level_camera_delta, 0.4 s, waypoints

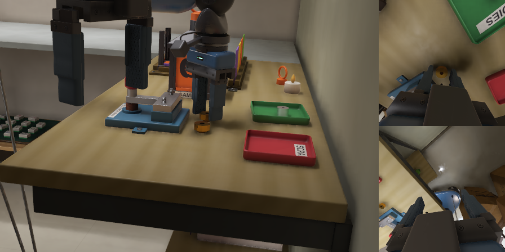R -87 123 521, 0 100 0, -56 0 -83, 94. L 48 259 912, 0 100 1, 59 0 -80, 42. Camera 280, 1 31 95, 100 -5 0

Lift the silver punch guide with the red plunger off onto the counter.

R500500500 L484448498499531500494
